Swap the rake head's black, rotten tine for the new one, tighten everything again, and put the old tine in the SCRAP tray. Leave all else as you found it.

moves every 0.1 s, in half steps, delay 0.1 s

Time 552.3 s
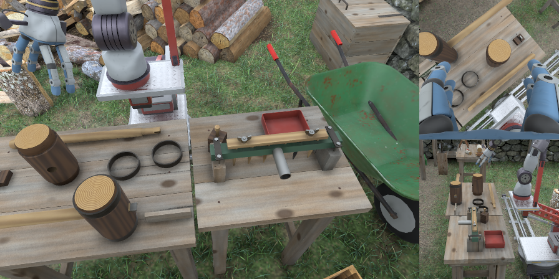C551 R394596381470587461416496554126t518426647i518574647m482574647r482426647e411513496

hold
B500505500
B500518500
B500535500
B500547500
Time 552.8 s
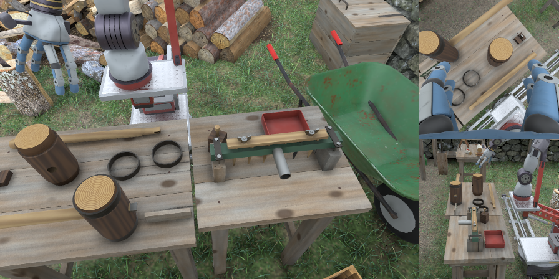C551 R400596381470587461416496554126t518426647i518574647m482574647r482426647e418513497

B500550500
B501544499
B501531499
B500514500
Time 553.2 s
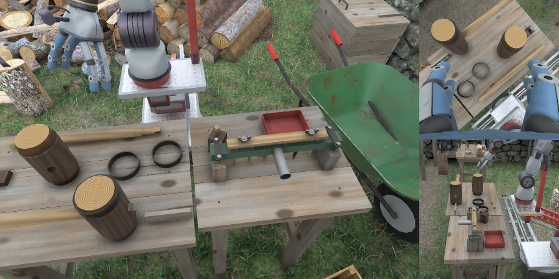C551 R418596383470587461416495554126t518426647i518574647m482574647r482426647e436513499

hold
hold
hold
hold
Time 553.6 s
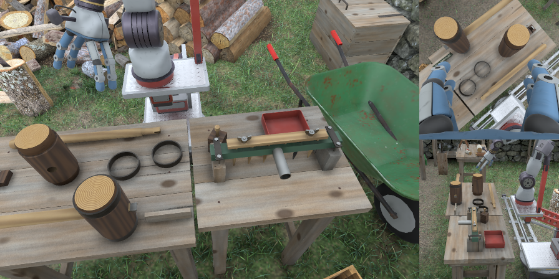C551 R419596383470587461416496554126t518426647i518574647m482574647r482426647e436513499

hold
R530504500504496501500
R563510499506494499500
R591514497508492499500
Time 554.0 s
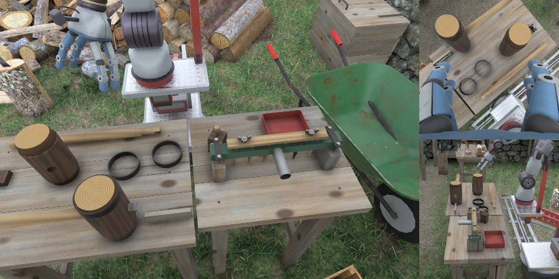C551 R425597383471588462415494552126t518426647i518574647m482574647r482426647e434513498

R602516497510490498500
R609518498512488498500
R609518498513488496500
R611518498513488496500
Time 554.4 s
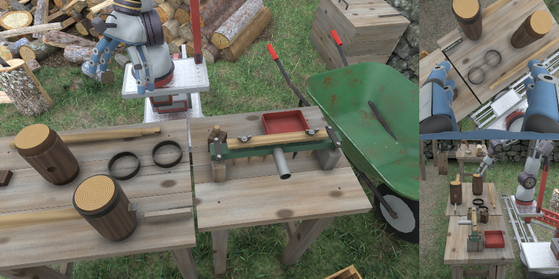C551 R447600383474591467411491545126t518426647i518574647m482574647r482426647e432511488

R612518496511488496500
R612518496511486496500
R610516496511486496500
R610516496511488496500
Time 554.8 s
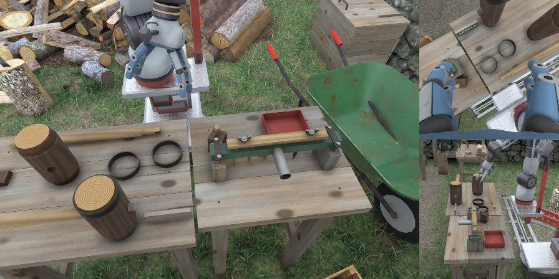C551 R469604383479594472407490536126t518426647i518574647m482574647r482426647e436510476

R611518498511488496500
R611518498511488496500
R611518498511488496500
R610518496511488496500
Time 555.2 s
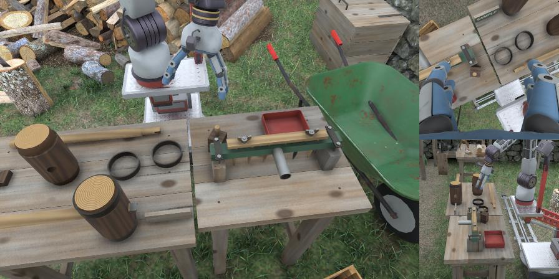C551 R492608384482596477405489528126t518426647i518574647m482574647r482426647e446511464

R609518498511486496500
R609516498511486496500
R609516498511486496500
R612518496511488494500
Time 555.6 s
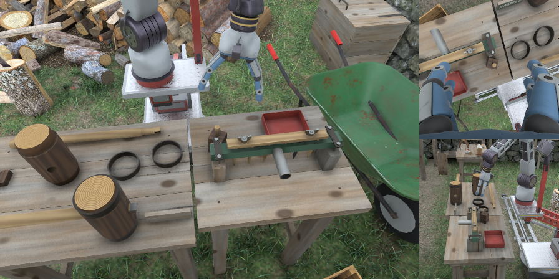C551 R515611384486598483402489518126t518426647i518574647m482574647r482426647e459515454

R612518496509488493500
R609518498509488493500
R609516498509486493500
R611516498509486493500
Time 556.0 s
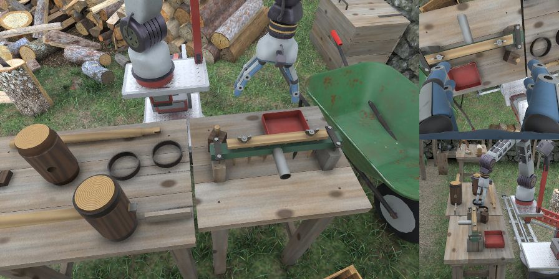C551 R538615384491599489401492508126t518426647i518574647m482574647r482426647e473521446

R611518498509488495500
R611518498509488495500
R610518496509488493500
R609516498507486493500
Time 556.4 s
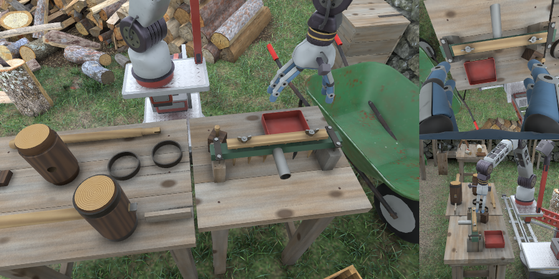C551 R561619384495600495400495499126t518426647i518574647m482574647r482426647e488531439

R606518498507488493500
R595516498507490493500
R575512497507492495500
R545506499503494496500
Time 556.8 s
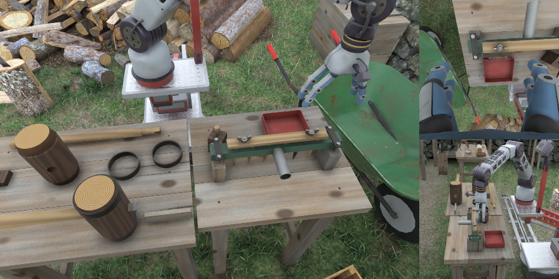C551 R580622384499600500400499491126t518426647i518574647m482574647r482426647e501543434

hold
hold
hold
hold
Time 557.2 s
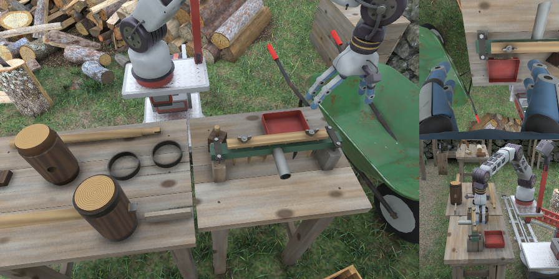C551 R583622384500600500401500490126t518426647i518574647m482574647r482426647e503544433

hold
Rt500501499m500497500r500503500
Rt500514504m500484505r500516505
Rt500522506m500481505r500519505
Rt500522505m500481504r500519504
Rt500516503m500483503r500517503
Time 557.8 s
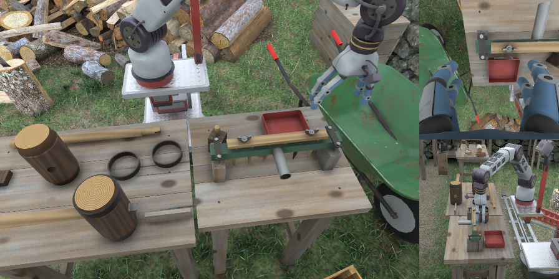C551 R583622384500600500401500490112t518445652i518574647m482557651r482443651e503544433

Rt500509500m500487501r500513501
Rt500508499m500489500r500511500
Rt500507499
Rt500508498m500494499r500506499
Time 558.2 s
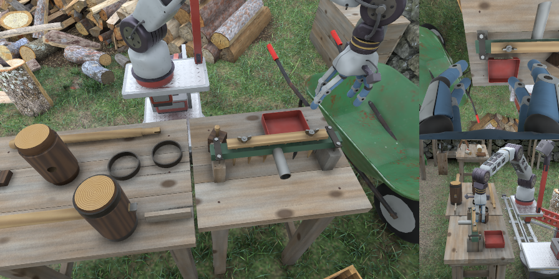C551 R583622384500600500401500490100t518457652i518574647m482543652r482457652e503544433

Rt500510498m500494499r500506499
Rt500510497m500494499r500506499
Rt500510496m500494498r500506498
R502506498t500506497m500495498r500505498
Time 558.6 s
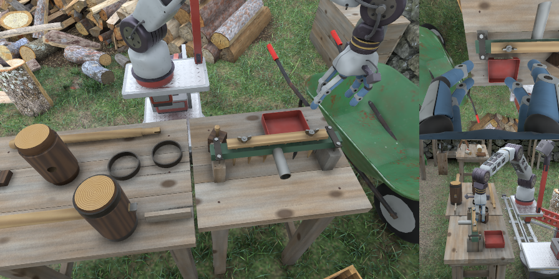C551 R583622384500600500401500490088t518469648i518574647m482536651r482464651e503544433

R516528490m500495498r500505498
R529556480m500495498r500505498
R538578473m500495497r500505497
R536582473
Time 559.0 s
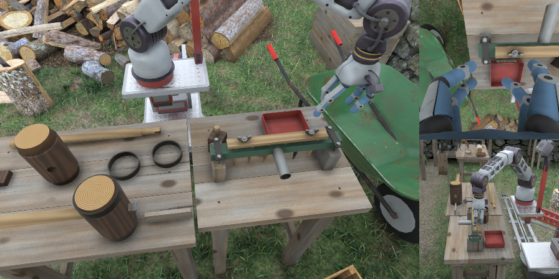C551 R587632381500600500401500490085t518472647i518574647m482530648r482470648e508552430

R527582480
R517574492
R513546518
R512518540
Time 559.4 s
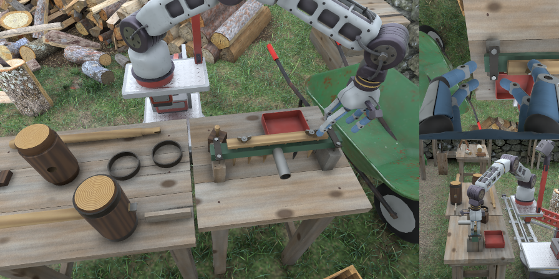C551 R592646379499600500400499490085t518472647i518574647m482528646r482472646e513560427

R495498550500500498500
R469498544
R452498521
R452500495
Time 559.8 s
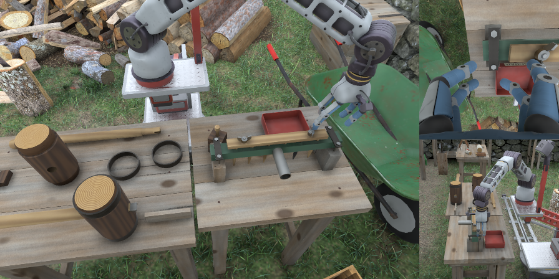C551 R588646387500600500401500490082t518472647i518571648m482528646r482472646e509552432

R469500463
R492500448
R520500444
R542498460
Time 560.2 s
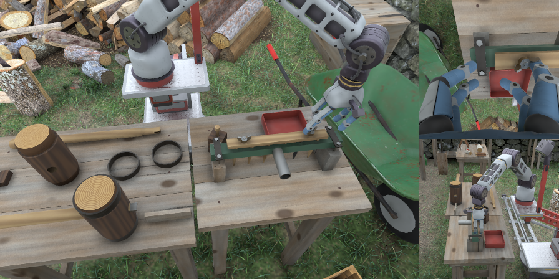C551 R585646379500600500400500491090t518472647i518578645m482528646r482472646e508554428

R550500491
R543500523
R519500545
R494500554
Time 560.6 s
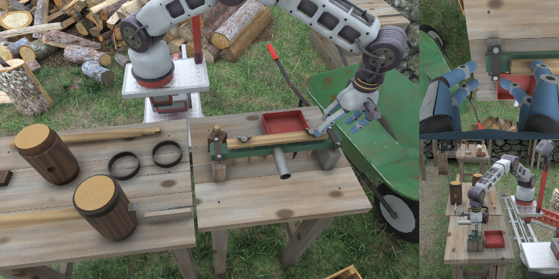C551 R593646382500600500401500490089t518472647i518577645m482528646r482472646e513559429

R466498541
R450500521
R453498489
R469500465
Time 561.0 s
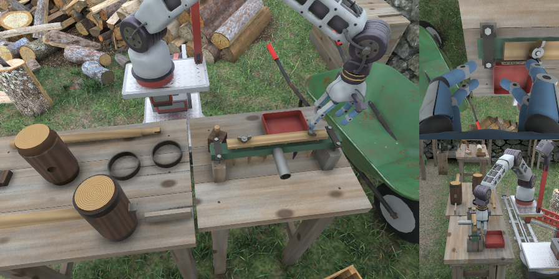C551 R585646386501600500401501490081t518472647i518569648m482528646r482472646e508550432

R496500447
R523498443
R546500462
R552500492
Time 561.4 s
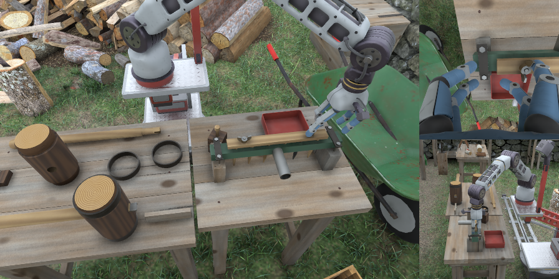C551 R587646377500600500400500491090t518472647i518579645m482528646r482472646e510557427

R541500526
R517500547
R490498553
R466500541
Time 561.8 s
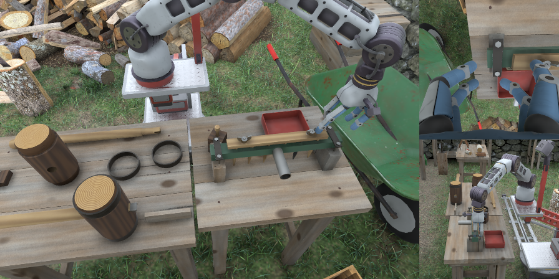C551 R592646385500600500401500490086t518472647i518574646m482528646r482472646e512557430

R453500517
R453500489
R471500461
R496500445
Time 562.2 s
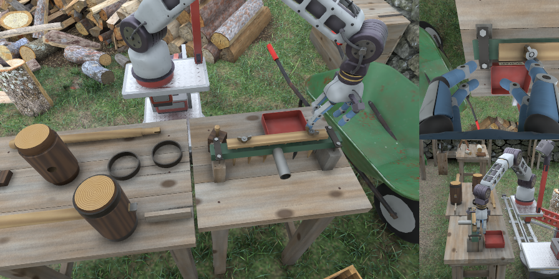C551 R584646385500600500400500490083t518472647i518571648m482528646r482472646e507550431

R526500447
R546498462
R549500495
R541500524
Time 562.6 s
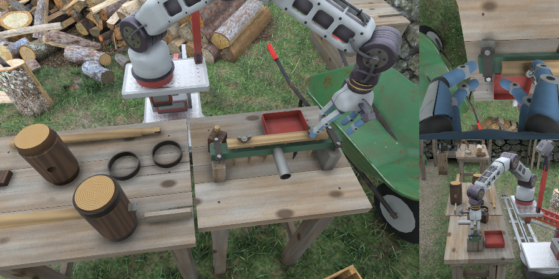C551 R590646377500600500400500491091t518472647i518579644m482528646r482472646e512559427

R515500547
R490500553
R462498539
R451500519
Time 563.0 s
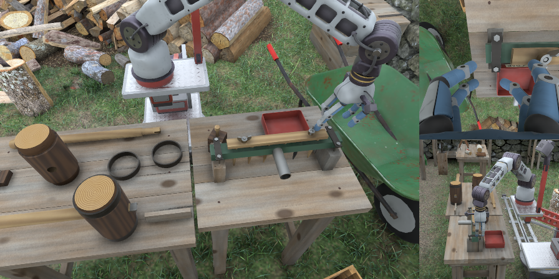C551 R590645387500600500401500489083t518472647i518572647m482528646r482472646e511554432

R454500483
R471500461
R493500450
R513498455
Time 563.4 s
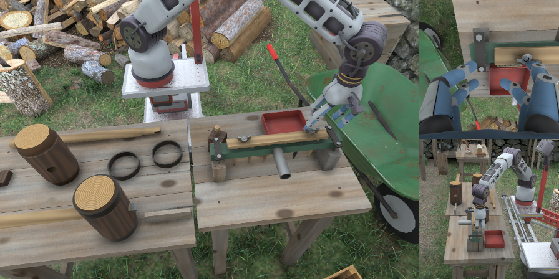C551 R583645382500600500400500491087t518472647i518575646m482528646r482472646e507551430

R519500470
R515496484
R505478491
R493462495
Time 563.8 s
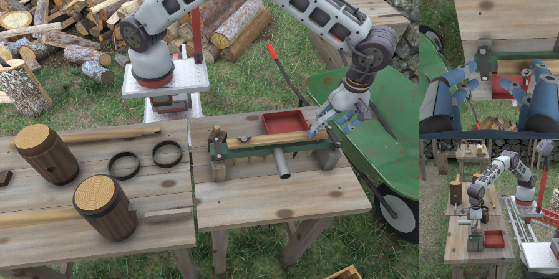C551 R586644378500600500400500491089t518472647i518577645m482528646r482472646e509555427

R464462495
R436478493
R421496490
R426510493
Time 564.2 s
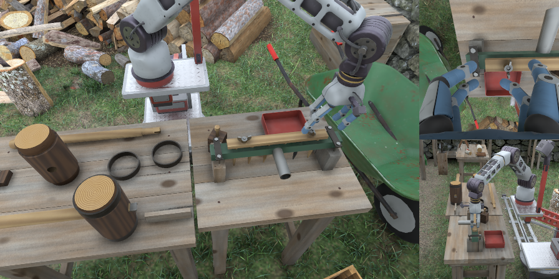C551 R575639376501600500400501490086t518472647i518574646m482528646r482472646e501546428

R454524495
R482534497
R498526500
R502510500
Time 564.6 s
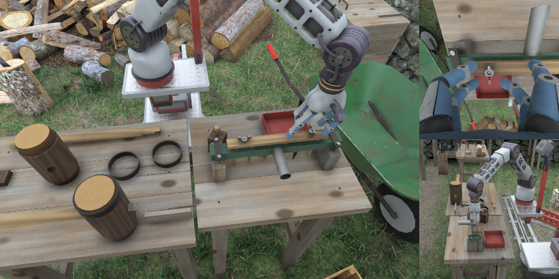C551 R569644375500600500400500490086t518472647i518574646m482528646r482472646e498544428

R502500500
hold
Rt500509500i500499499m500490500r500510500
Rt500510500i500493502
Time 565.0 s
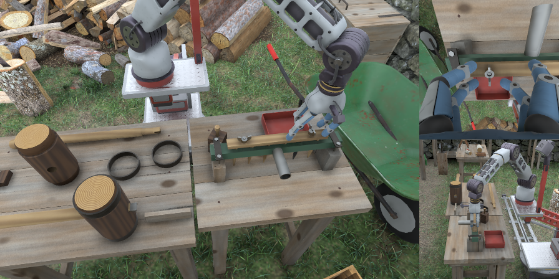C551 R569644375500600500400500490084t518474647i518574646m482526646r482474646e499544428

Ri500481505
Ri500481505
Ri500481504
Ri500481502
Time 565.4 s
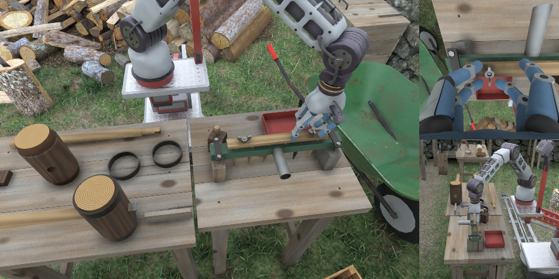C551 R569644375500600500400500490057t518482647i518555651m482518646r482482646e499544428

Ri500481501
Ri500481500
Ri500481499
Ri500481498
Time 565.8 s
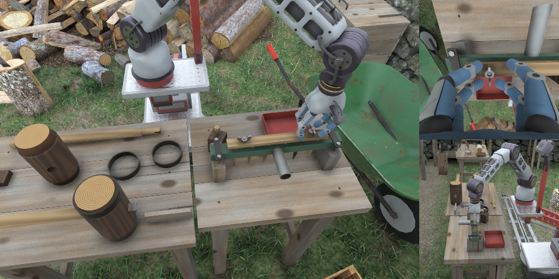C551 R569644375500600500400500490035t518482647i518533652m482518646r482482646e499544428

Ri500485497
Ri500490497
Ri500493497
Rt500502500i500490497m500499500r500501500
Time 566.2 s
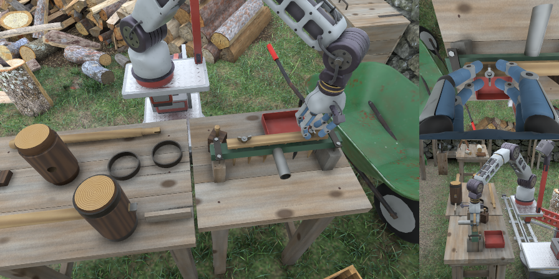C551 R569644375500600500400500490020t518482647i518518649m482518646r482482646e499544428

Rt500505500i500490498m500496500r500504500
hold
Rt500505500i500494499m500496500r500504500
Rt500505500i500497500m500496500r500504500
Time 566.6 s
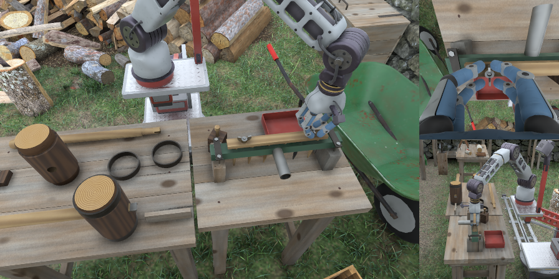C551 R569644375500600500400500490006t518487647i518509647m482514646r482486646e499544428

Rt500505500i500500499m500496500r500504500
Rt500505500m500496500r500504500
Rt500505500i500500499m500496500r500504500
Rt500500499m500496500r500504500
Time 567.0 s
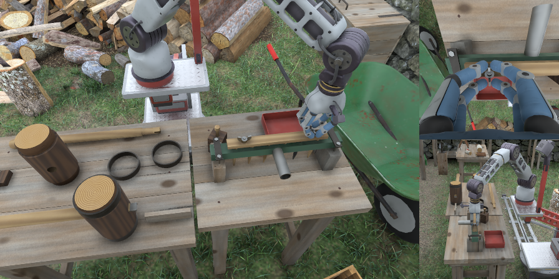C551 R569644375500600500400500490002t518492647i518510647m482510646r482490646e499544428

Rt500499499i500500501m500501500r500504500
Ri500499500m500501500r500505500
Rt500505499i500494498m500494498r500505498
Rt500512496i500485493m500484493r500514493
Rt500517492i500477487m500476487r500522487
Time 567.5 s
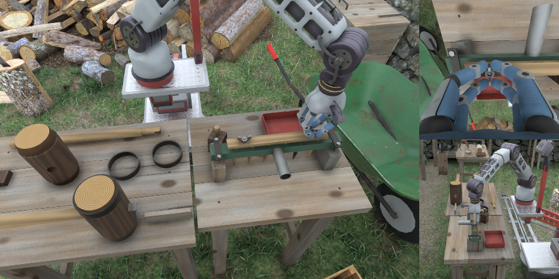C551 R569644375500600500400500490001t518492646i518509647m482510647r482493647e499544428

R500500500500492500500t500517491i500477487m500476487r500523486
R500500500500460500500r500522487
R500498500500424500500
R500498500500402500500
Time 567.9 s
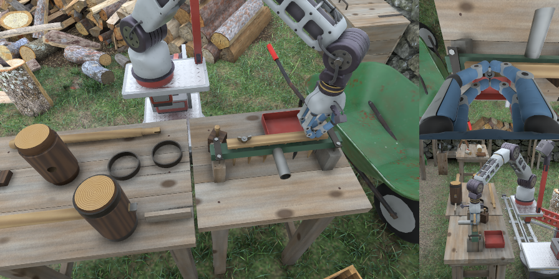C551 R569644375500600500404500472000t518494646i518508646m482508646r482494646e499544428

R498498500500396500500
R498498500500396500500
R498498500500396500500
R500498498500396500500
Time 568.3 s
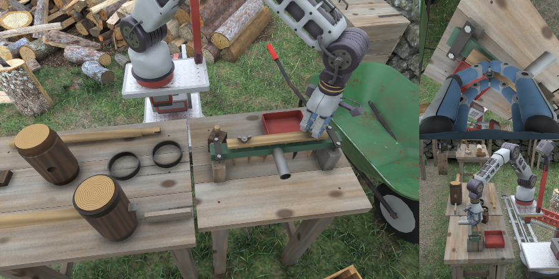C551 R569644376500600500446500416000t518494646i518508646m482508646r482493646e499544428

R500498498500398500500
R500498498500398500500
R498498498500396500500
R500498498500396500500
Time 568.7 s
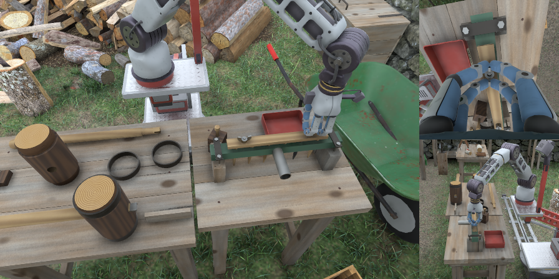C551 R569644376500600500516500401000t518494646i518508646m482507646r482493646e499544428

R500498498500404500500
R500490498500438500500
R500478498500474500500
R500470498
